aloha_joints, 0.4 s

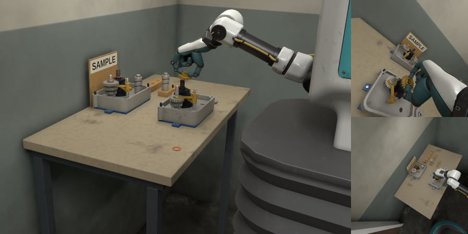R joints 15 43 102 36 -67 6, 532 -445 943, 16 -6 -99, 99 2 15, 8, tips 19 30 107, 19 62 109, 6 45 63, -10 43 56, -22 42 51. Torso joints 359. Base. Camera -8 624 1261, 44 -82 -36, -88 -48 4
[0.266, 0.746, 1.773, 0.630, -1.164, 0.112, 0.08, 0.019, 0.030, 0.107, 0.019, 0.062, 0.109, 0.006, 0.045, 0.063, -0.010, 0.043, 0.056, -0.022, 0.042, 0.051, 0.359, 0.000, 0.000, 0.000]

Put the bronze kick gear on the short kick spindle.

[0.358, 0.706, 1.559, 0.409, -1.068, 0.255, 0.00, 0.021, 0.051, 0.097, 0.022, 0.042, 0.096, 0.007, 0.044, 0.063, -0.010, 0.042, 0.056, -0.022, 0.042, 0.051, 0.359, 0.000, 0.000, 0.000]
